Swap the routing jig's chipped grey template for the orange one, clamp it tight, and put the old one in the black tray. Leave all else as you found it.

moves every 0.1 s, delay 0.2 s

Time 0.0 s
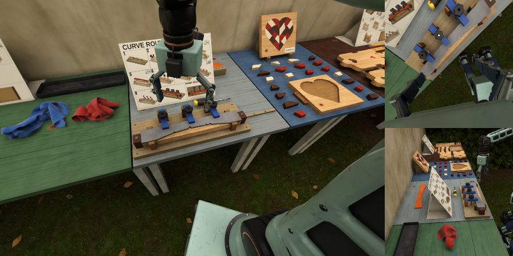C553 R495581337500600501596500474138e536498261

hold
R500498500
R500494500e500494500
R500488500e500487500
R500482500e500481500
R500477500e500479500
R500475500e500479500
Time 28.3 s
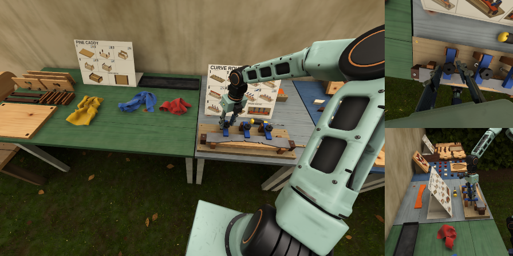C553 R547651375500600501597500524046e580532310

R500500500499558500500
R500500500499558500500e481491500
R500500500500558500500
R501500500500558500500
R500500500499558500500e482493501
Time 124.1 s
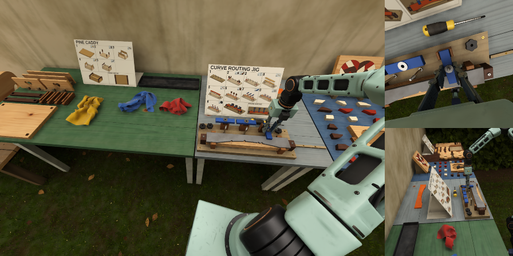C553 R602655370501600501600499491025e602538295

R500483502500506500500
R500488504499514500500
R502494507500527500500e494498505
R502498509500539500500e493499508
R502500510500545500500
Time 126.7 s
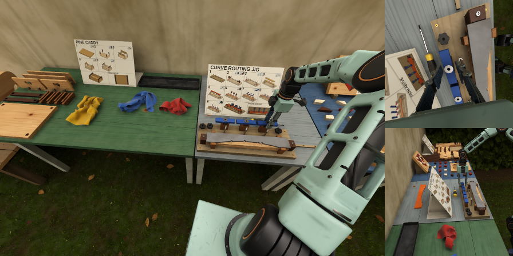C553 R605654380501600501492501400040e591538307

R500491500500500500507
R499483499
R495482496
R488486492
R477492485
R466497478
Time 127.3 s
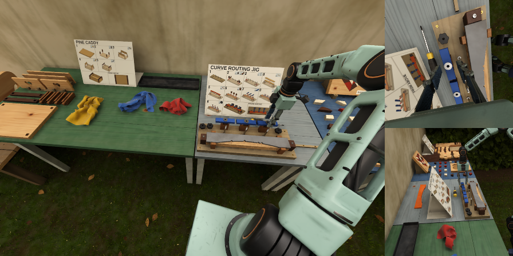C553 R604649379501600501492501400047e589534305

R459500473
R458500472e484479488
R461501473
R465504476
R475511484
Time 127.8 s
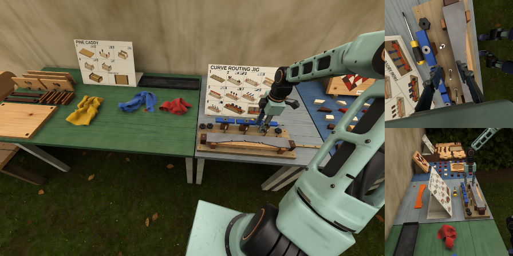C553 R585647368502600501492501400047e581523298

R487518492
R495520497
R499519499
R500517500
R501515500
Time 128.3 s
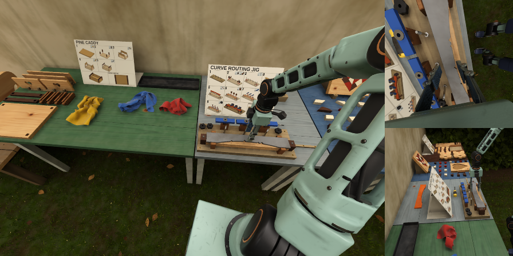C553 R574655360501600501492501400047e577522300

R500508501
R500502500
R500500500
hold
R500500500500500500473
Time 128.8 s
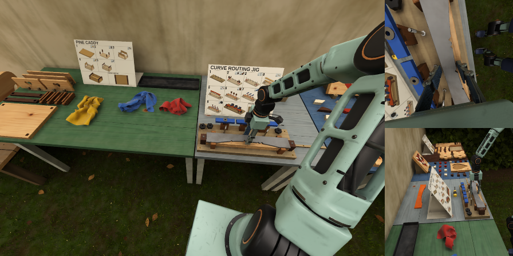C553 R574660360501600501492501400047e577524303

hold
hold
hold
hold
hold
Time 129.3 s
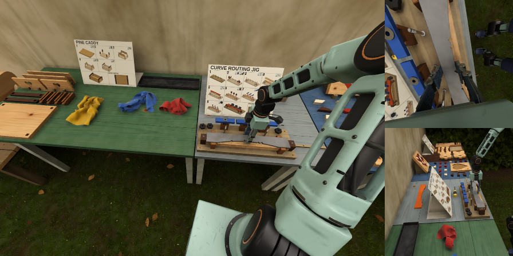C553 R574660360501600501492501400040e577524303

hold
hold
R500491500
R500479500e500491487
R501462500500501500500e498483479
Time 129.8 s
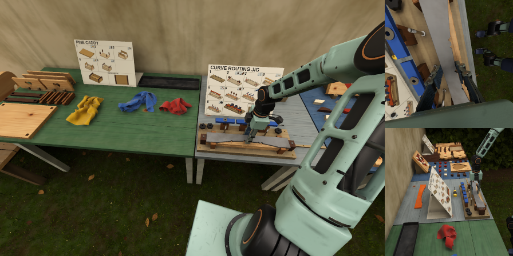C553 R574659360501600501492501400040e577523302

R503451498499502500500e493478474
R508454493499506500500
R514466488500511500500
R516481487500511501500
R514492489499509500500
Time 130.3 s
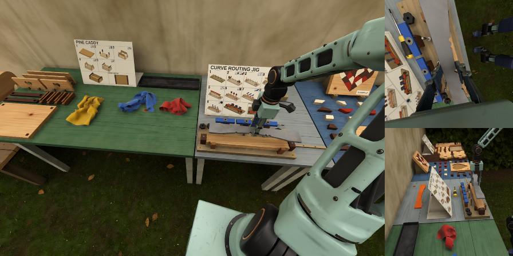C553 R577637357501600501482501402040e573513288

R508498494499505500500
R502500498500502500500
hold
R500499500
hold
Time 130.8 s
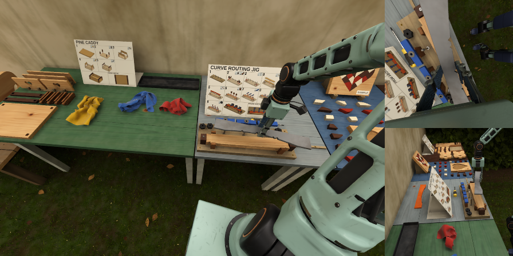C553 R581635354501600500473501404040e573511286

B501501500
B502504501
B503507502
B504510502
B505512502
B506515503
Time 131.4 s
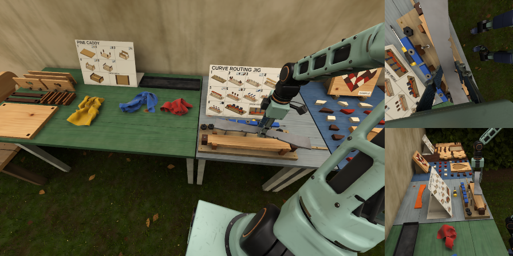C553 R581635354501600500473501404040e573511286

B508517504
B509520504
B510523505
B510525505
B511526506
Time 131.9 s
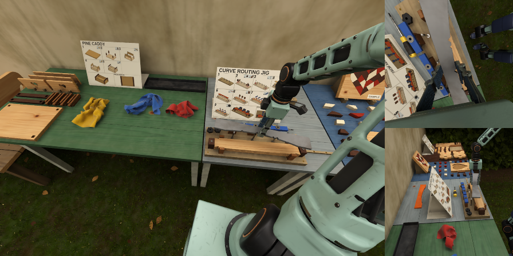C553 R581635354501600500473501404040e573511286

B513528506
B514530506
B514532507
B514534507
B515535507
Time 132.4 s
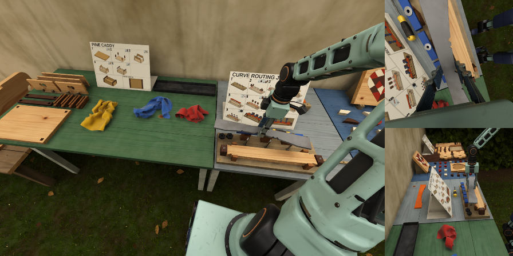C553 R581635354501600500473501404040e575511284

B516537508
B516538508
B516538508
B516538508
B517539508
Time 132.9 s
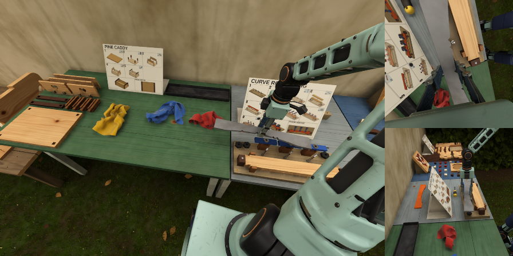C553 R581635354501600500473501404040e573511286

B517539508
B517540508
B517540509
B517539509
B517538508
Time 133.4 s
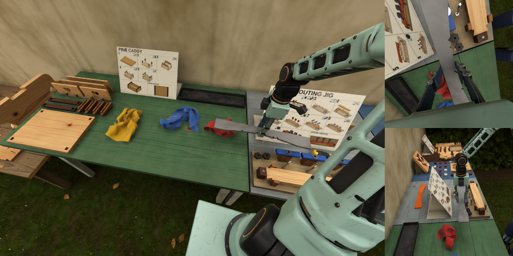C553 R581635354501600500473501404040e575511284

B516537507
B516537508
B515536508
B515534507
B514532506
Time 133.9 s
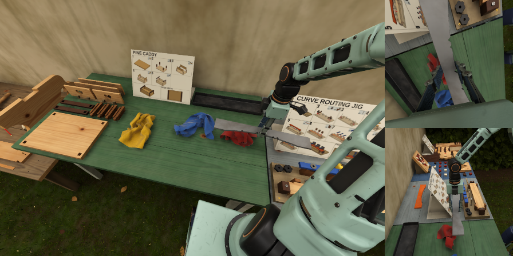C553 R581635354501600500473501404040e573511285

B513531507
B513530507
B512528506
B511525505
B510523505
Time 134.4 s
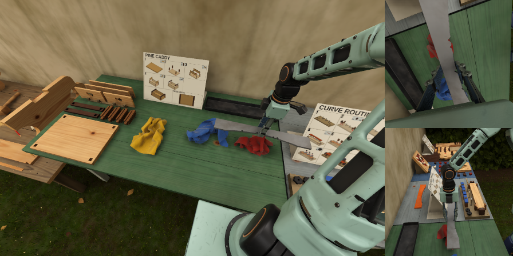C553 R581635354501600500473501404040e573511285

B509521504
B508518503
B507515503
B506513503
B504511503
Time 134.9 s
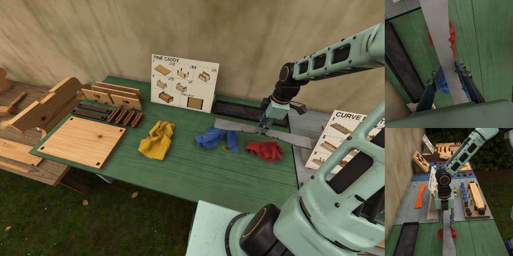C553 R581635354501600500473501404040e573511286

B503508502
B502505501
hold
hold
hold
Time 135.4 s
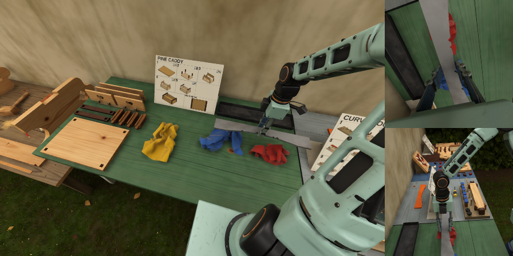C553 R581635354501600500473501404040e573511285

R503499507
R505499517
R509500530
R513500541
R516499549
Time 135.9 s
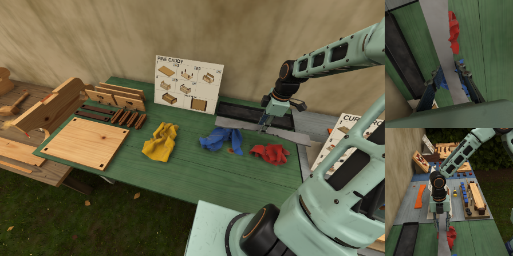C553 R583635359501600500473500404040e574513288

R518499554e513531533
R518499555e512536534
R518500556
R517502555
R517506552
